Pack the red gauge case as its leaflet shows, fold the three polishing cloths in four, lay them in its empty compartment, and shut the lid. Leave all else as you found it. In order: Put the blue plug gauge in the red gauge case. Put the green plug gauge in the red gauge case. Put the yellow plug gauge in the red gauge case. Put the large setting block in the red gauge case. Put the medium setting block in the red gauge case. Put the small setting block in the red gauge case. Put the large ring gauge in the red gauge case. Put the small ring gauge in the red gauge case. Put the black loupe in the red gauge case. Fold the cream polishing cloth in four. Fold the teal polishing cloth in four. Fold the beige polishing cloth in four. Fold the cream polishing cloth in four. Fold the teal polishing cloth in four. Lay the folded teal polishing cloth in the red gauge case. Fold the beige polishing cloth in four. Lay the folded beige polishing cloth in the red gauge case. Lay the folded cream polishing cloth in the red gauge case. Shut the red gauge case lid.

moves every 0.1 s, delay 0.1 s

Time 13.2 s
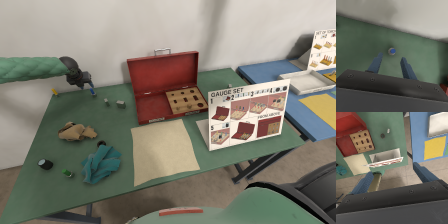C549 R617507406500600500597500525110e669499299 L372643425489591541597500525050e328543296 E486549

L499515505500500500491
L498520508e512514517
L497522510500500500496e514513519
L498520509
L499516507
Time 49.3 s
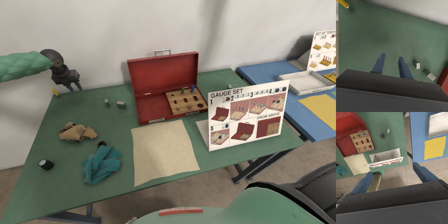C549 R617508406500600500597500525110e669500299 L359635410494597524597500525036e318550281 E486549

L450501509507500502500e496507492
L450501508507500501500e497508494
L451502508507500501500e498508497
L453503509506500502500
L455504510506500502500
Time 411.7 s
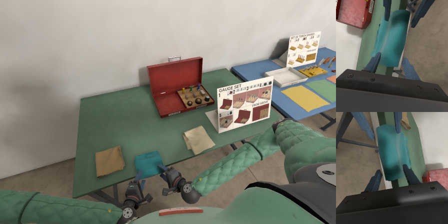C549 R487702318434545560483413547059e629629333 L464702310514546588516586453060e340632266 E486549

R500502499 L500502500
R500502499 L500501499
R500502499 L500502499
R500502499 L500503499
R500502499 L500502499
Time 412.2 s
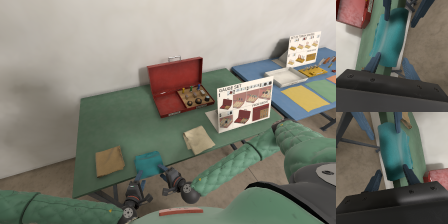C549 R487703318434545560483413547059e628630333 L464704310514546588516587453060e340632266 E486549

R500502499e496499504 L500501499
hold
hold
hold
R500498499
R499497500 L500498500
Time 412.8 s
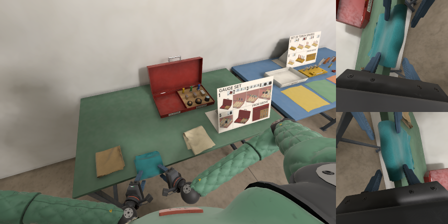C549 R487704318434545560483413547059e628630333 L464704310514546588516587453060e340633266 E486549

R499495502 L499497502
R498495503 L499497504
R498495504 L499498505
R498496505 L498498505
R498496504 L498498505
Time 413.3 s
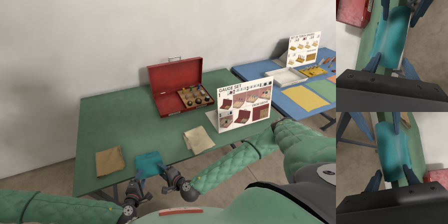C549 R486702321434545560483413547059e628629334 L463703313513546588516586453060e340631266 E486549

R499496503 L499497503
R500495501 L499496501e499495505
R500495499 L500496499
R501496497 L501496497
R501497496500501500497 L502496495500501500497
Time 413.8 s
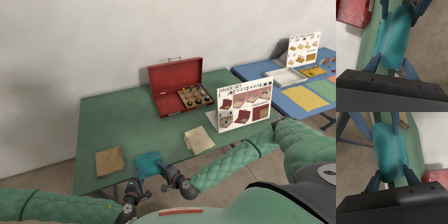C549 R486700321434545560483413547059e628628334 L463702313514546588516586453060e339630267 E486549

R501497495 L502496494
R501497495500500500494 L502497493
R502497495 L502497493500500500496
R502496495501500500496 L502496494501500500493
R502496495 L501495495
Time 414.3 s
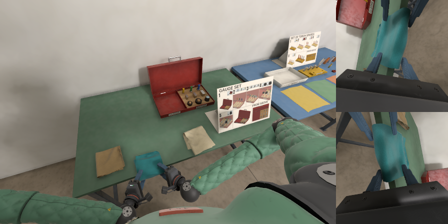C549 R486699319434545560483413547049e629629333 L464701310514545588516587453050e339631266 E486549

R501496495500500500496 L501495495500499500495
R501496496 L501495495
R501497496500500500495 L502495495500500500495
R501497496e499498503 L502495496
R501496497500500500495e498498504 L501495496500500500495
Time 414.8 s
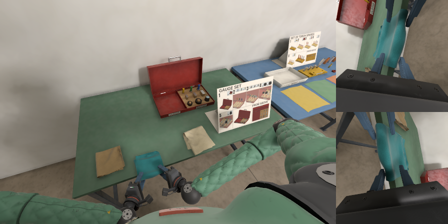C549 R487698317434545560483413547040e629629333 L464699308514545588516587453040e339632265 E486549

R500496498 L500496497
R500497497500500500495 L500496497500500500496e499497504
R501497497 L501495498
R501497498 L501496498500500500497
hold
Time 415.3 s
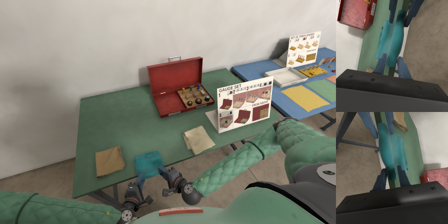C549 R487696316434546560483413547030e630628333 L465697307514546588516586452028e339631266 E486549

R500498498 L500498499
R500498498 L500498499
R500498499500500500497 L500498499
R500499500500500500497
R500499499
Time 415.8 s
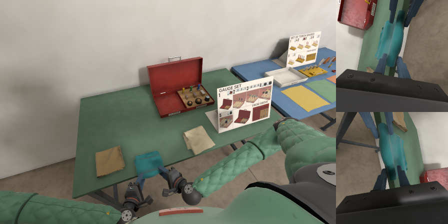C549 R487696316434546560483414547027e630628333 L465696307514546588516586452028e339631266 E486549

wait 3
R500499500
R499500501 L499500500
R499501501 L499501501
R499501501 L499501502
R499501502 L499500502501500500500
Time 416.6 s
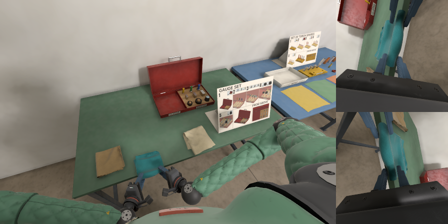C549 R487697317434546560483414547027e629628333 L464697308514546588516586452028e339631266 E486549

R499500503 L499500502
R499500502501500500500 L499501501
R500500501
L500499500
hold
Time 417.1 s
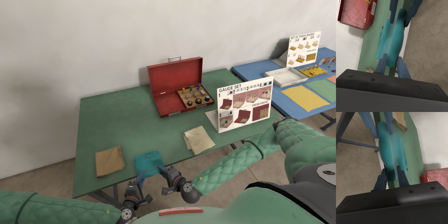C549 R487697318434545560483413547027e629628334 L464697309514545588516587453028e339631266 E486549

hold
hold
R500499499500500500495 L500499499500500500492
L500499498
hold
hold
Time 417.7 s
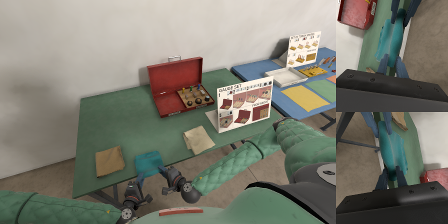C549 R487697318434545560483413547022e629628334 L464697309514545588516587453020e339631266 E486549

hold
hold
R501498498500500500492 L500499499500500500494
L500498498
R501498498500500500497 L500498498500500500497
R501499498 L500499498
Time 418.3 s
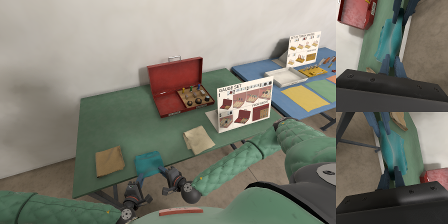C549 R487697318434545560483413547013e629628333 L464697309514545588516587453013e339631265 E486549

R501499498 L500499498
hold
R500498499500500500495 L499498499500500500495
hold
L500499499
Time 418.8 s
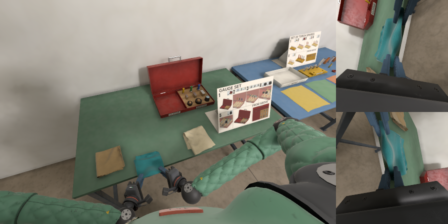C549 R487697318434545560483413547011e630628333 L464697308514545588516587453011e338631265 E486549

hold
R501499499500500500495 L500499499500500500495
hold
hold
hold
R500496500499500500500 L500495499499500499500
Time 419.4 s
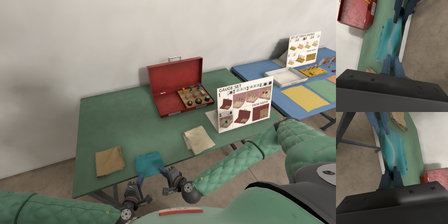C549 R487697318434545560483413547010e630628333 L464697308514545588516587453010e338631265 E486549

R500491500497500499500 L499491499497500499500
R500485500494500498500e500487511 L499485501494500498500e493486507
R500480501491500497500e500482515 L499479503491500497500e491481509
R499474504489500496500e501476518 L498474505489499496500e488476509
R498472506487500495500 L497472507487499495500e487473510
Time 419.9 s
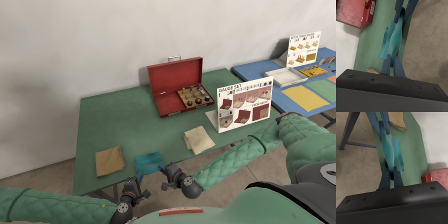C549 R487689319436555554480421558010e631621338 L463689310516556582521579442010e334624268 E486549

R498470509486500494500 L497470510486500495500e486468513
R498472511486500494500 L497471512486500495500e487467514
R498473514486500495500 L497473514486500496500e489465516
R498473516486500495500 L498474516486500496500e490465517
R498474519487500495500 L499474518486500496500e492464519
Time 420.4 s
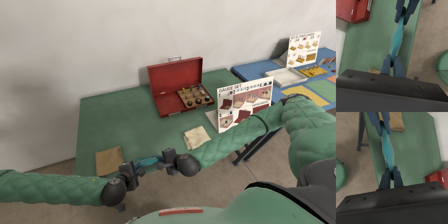C549 R486674326443573536473441576010e630602350 L462674317522573564527559424010e328607275 E486549

R499477520488500495500 L499477519487500496500e494465519
R501478522488501495500 L500478522488499497500e497465522
R502480524489501495500 L502481524488499497500
R505484526490500495500 L504484526489500497500
R507487527491500495500 L506487527490500498497
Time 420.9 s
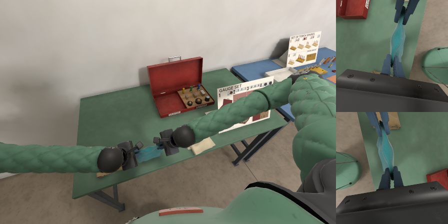C549 R486664338450584520469461587010e630581357 L463664330527584547531539413009e327590285 E486549

R508489528491500496500 L507489527491499499497
R509491529492501496500 L509490528491499498497
R508492526493501497500 L508492526492500498497e511481523
R507493520494500497500 L506493521494500499497e510483520
R505495514496500498500 L504494514496500500497
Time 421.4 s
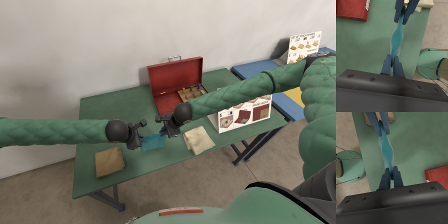C549 R490660352455589508468476592010e632567358 L467660344529590534532524408008e332581296 E486549

R502496509497500498500 L502496508497500500497
L501498503498500500497
R500498500 L500498500500500499497
L499499499500500500497
L498499498500500500497
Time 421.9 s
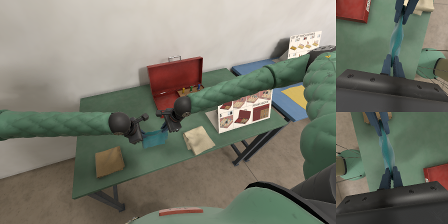C549 R491659355457590505468479592008e632564358 L468659347529590531532521408008e334579298 E486549

L499499498500500500497
R500499498500500500497 L499499498500500500497
L499499499500500500497
R500499499501500500497 L499499499500500500497
R500499499501500500497
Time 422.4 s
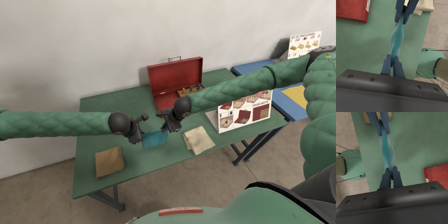C549 R491659355456590506468479592008e633564358 L467659347530590531532521408008e333579298 E486549

hold
hold
R502499502500500499500 L502499501
R506499506499500499500 L505499505
R511500512498500499500e503490499 L510500512498499500500
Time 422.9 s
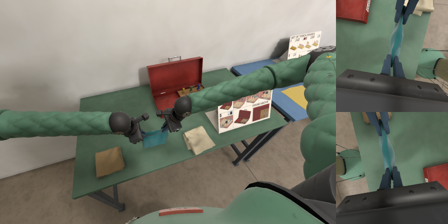C549 R492659356457590505468479592008e634564358 L469659348530590531532521408008e335579300 E486549

R515500518498500498500 L515500519497499500500
R520500525498500498500 L520500524496500500500
R524500528497500498500 L522501528496500500497
R524501529497500498500 L524501529496500500500e527497529
R524501529497501497500 L524500529496500500500e529496529
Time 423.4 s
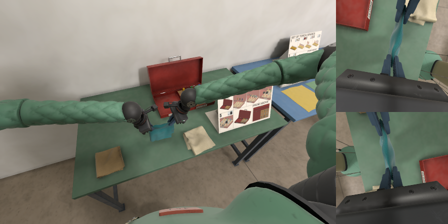C549 R503660370459591500467485593008e639558354 L479660361530592524533514407008e346579312 E486549

R524500529496501497500 L523500529496500500500
R523500530497500497500 L522501529496500500500
R521501530497500497500e499496501 L521502530496500500500
R519502531497500497500 L519502532497499500500
R516503533497500497500 L516503533497499500500
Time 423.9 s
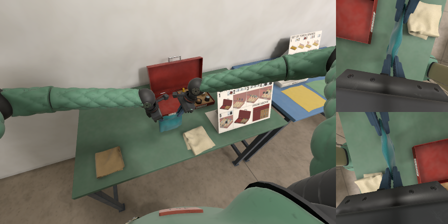C549 R515662387464593494467493594008e642555351 L491662378530594517533507406008e360579325 E486549

R514505534498500497500 L514505534497500500500
R512505534498500497500 L512505535497500500500
R511506533498501497500e484504512 L509506534497500501500e528505516
R508506533499501497500e482505514 L507506532497500501500e528505515
R505505532499500498500e481507514 L505505531498500501500e527507513
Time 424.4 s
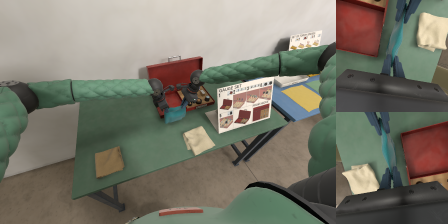C549 R521665406468594491467498594008e637556354 L498666397529595511533501406008e374580332 E486549

R501505529e479509515 L501505529498500501500e525508511
R498504528499500499500e477510515 L497505528e523507510
R496504524e477511515 L495505523499499501500
R496503520e478510514 L495504519499499501497
R497502513500500499500 L496502513
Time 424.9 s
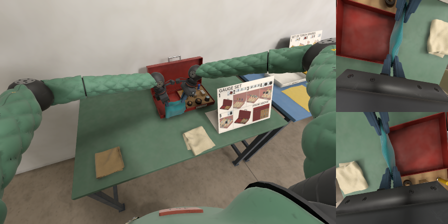C549 R521669420469594488467501594008e630559359 L497669412527596508533498406008e382582336 E486549

R498500508 L498500508500500501500
R499499503 L498499503
hold
hold
hold
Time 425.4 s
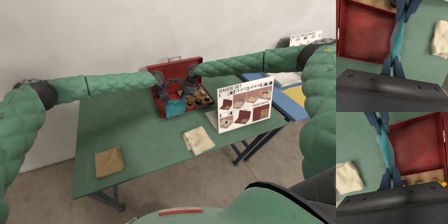C549 R520670422470595488467501594008e628560360 L497670414527596508533498406008e383582336 E486549

hold
hold
R499499501 L498500501
R497500504 L497501504
R496502508499500500500 L496502507499500501500
R494504511 L494503511
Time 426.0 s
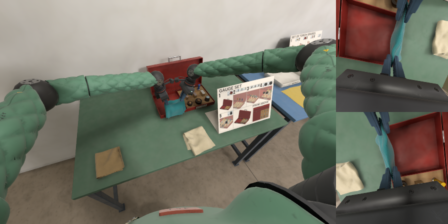C549 R519670424470595488467501594008e626561361 L496671416526596507533498406008e384583337 E486549

R493506515499500499500 L492505515
R492508517e472512515 L492506517499501500500
R491509518499500499500 L491508517
R492509517 L491509516499500501500
R493510515 L492510515e522509506
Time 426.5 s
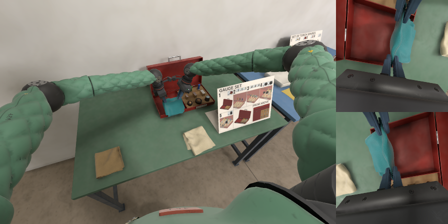C549 R516675433470594486467504594008e617564366 L492675425526596505533496406008e389586338 E486549

R494511514 L494512514500500501500
R494512513 L494513513
R494513512 L494513513500500501500
R494514512 L493513513
R495514512501500500500 L494513512501500501500
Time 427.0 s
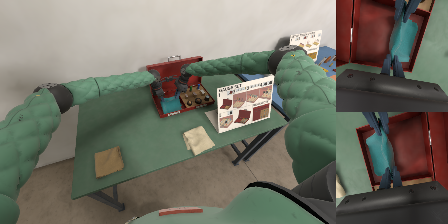C549 R513682441470594486467504594008e608571369 L489682433524597504532496406008e396590339 E486549

R495512512e473517508 L494513511
R496512511 L495512510502499501500
R495510510502500500500 L496511510
R496510509 L495510509
R496508509 L495508508501500501500
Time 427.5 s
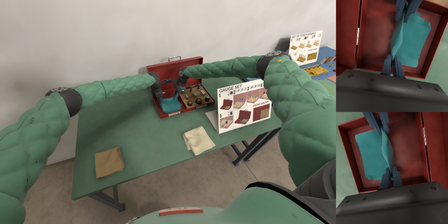C549 R510690448470594487467502594008e601576371 L487690440523597506533498406008e402595339 E486549

R496508508501501500500 L496508507
R497506506 L497506506501500500500
R498505505501500500500 L497504506
R498504503 L497502504501500500500
R499502502501500500500 L498501502
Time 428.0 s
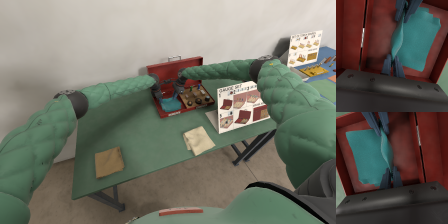C549 R509694452469594488467501594008e597580371 L485695444523597507533499406008e406597339 E486549

hold
L499500499
R500501499
hold
hold
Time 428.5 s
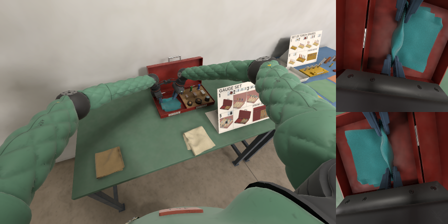C549 R508695453469594488467501594008e596581372 L485695445523597508533499406008e406598340 E486549

hold
R500501500501500500510 L499499499501500501510
R500501501501500500504 L498499499501500501504
R500501501501500499513 L498499500500500501512
R498499501 L499498500501500501500e517502504
R498497501503500500514 L499496501502500501514
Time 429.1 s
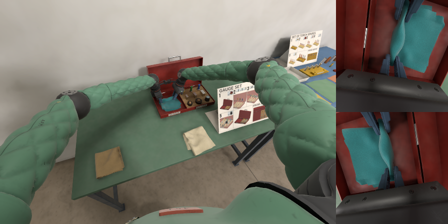C549 R508696453470595489467500594021e596581371 L485696445522597508533501406020e407597339 E486549

R499497501504500500500 L498496502503500502500
R499497503505500500504e488504503 L498496502504500502504
R497498504506500500500 L498497503505500502500
R497498504506500500500 L497497505505500503500
R497497504506500500500 L497498505505500503500
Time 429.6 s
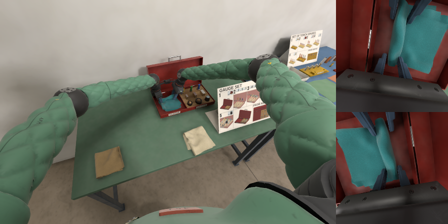C549 R507695456469595498467491594030e597578372 L484694448518597515533509406031e406595340 E486549

R498498505507500500497 L498498504506500502500
R498498504507500500496 L498498503506500502500
R498498503506501500500 L497497503506500502497
R497496503506501500500 L498495503505500502500
R497494502505500501500 L498493502504500501500
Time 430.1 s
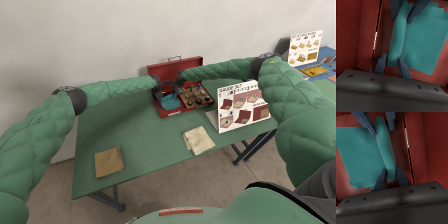C549 R507694459469595509468481593027e598577372 L483694450514596525532519407028e405593340 E486549

R498491500 L498489501e509500502
R500486498500500500500 L499486498501500499500e507498502
R501480494498500500500 L501481494499500498500
R502476490497500500503 L501477489498500498500
R503471482496500500500e506492499 L503471482497501497500
